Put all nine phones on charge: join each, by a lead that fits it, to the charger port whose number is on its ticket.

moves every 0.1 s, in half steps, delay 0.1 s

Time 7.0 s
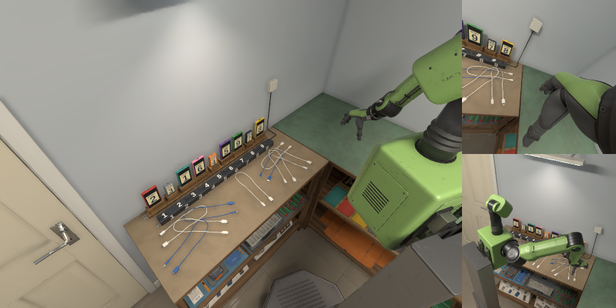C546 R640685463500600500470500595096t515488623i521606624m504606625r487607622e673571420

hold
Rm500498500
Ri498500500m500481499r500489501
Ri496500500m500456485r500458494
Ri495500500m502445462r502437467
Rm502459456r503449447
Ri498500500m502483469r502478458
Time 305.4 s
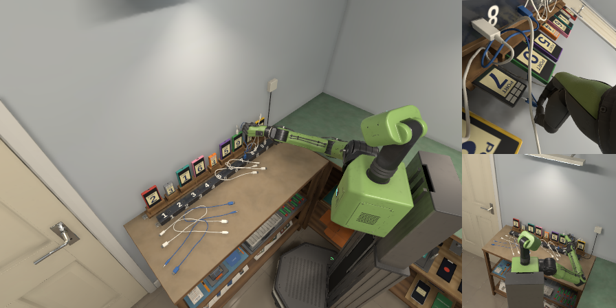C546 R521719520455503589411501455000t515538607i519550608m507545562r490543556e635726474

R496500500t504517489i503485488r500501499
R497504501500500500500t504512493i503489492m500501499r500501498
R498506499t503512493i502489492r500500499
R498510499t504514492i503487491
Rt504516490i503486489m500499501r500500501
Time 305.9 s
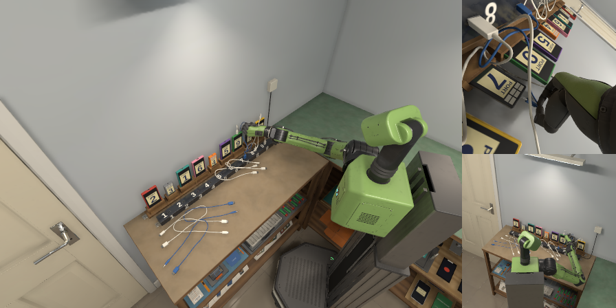C546 R521718520454502589411499454000t515538607i519551609m507546561r490543555e634727474

Rt505518488i504484487
R497508503t505520486i504482485
Rt505522485i505481484
Rt505523484i505480483
hold
R497508503
hold
R497506503
R497498503
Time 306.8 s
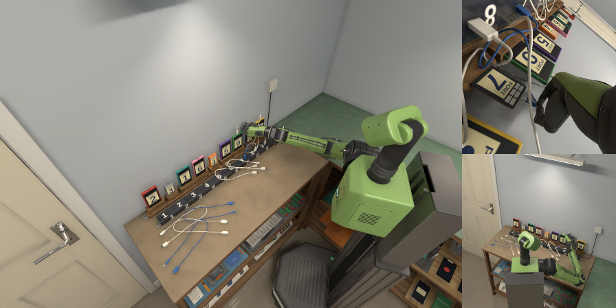C546 R521719520454503589411499454000t515538607i519551609m507545562r490544555e634727474

R498488504
R499488502506494502500
R501490498506484507500t505521485i505481484
R504498495505478509500t504517489i503485488m500501499
R506498496505476509500t504512493i503489492r500500499
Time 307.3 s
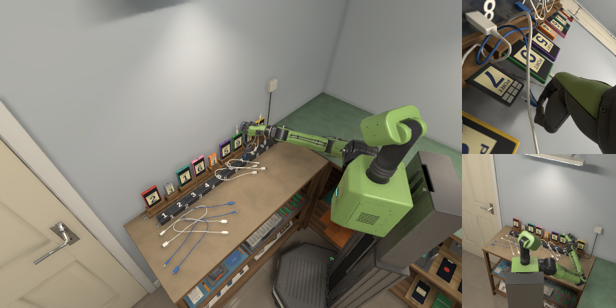C546 R520717520449499586414498449000t515539607i519551609m507545562r490544555e637723476

R506500496504474510500
R505500498504474510500t503512493
R505500498504476510500m500499501r500500501
R505500498503480510500
R505500498501484507500
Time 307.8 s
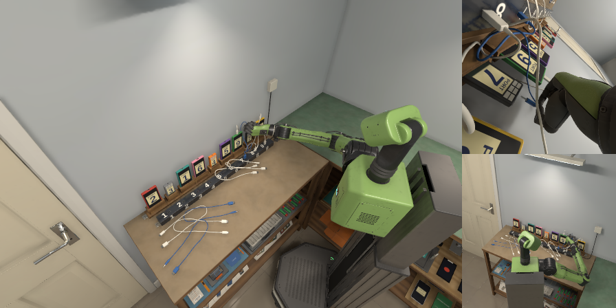C546 R521716519432491572428493431000t515538607i519551609m507545562r490544555e641719479

R503500497502490505500
R503500499
R500500500501498503500
hold
hold
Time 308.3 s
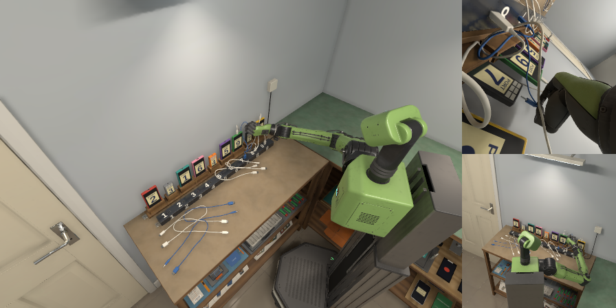C546 R522716519427488568433492426000t515538607i519551609m507545562r490544556e642718479

hold
R503502499
R502504501
R502506501
R500508500
